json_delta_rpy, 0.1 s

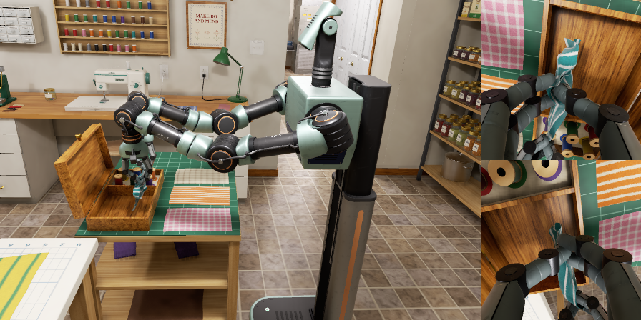R 655 -50 1009, -3 12 -99, -99 14 5, 0, tips 0 2 143, 12 5 145, -12 13 146. L 653 51 1008, -3 -10 -99, 99 12 -4, 0, tips 0 2 144, 12 -13 145, -12 -10 146. Base. Camera 398 1207 1582, -7 -92 -40, -100 6 3

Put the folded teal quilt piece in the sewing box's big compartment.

{"right": {"position": {"x": -0.8, "y": 0.1, "z": -2.5}}, "left": {"position": {"x": -0.6, "y": -0.4, "z": -2.6}, "rotation": {"roll": 0.0, "pitch": 0.3, "yaw": 0.0}}}
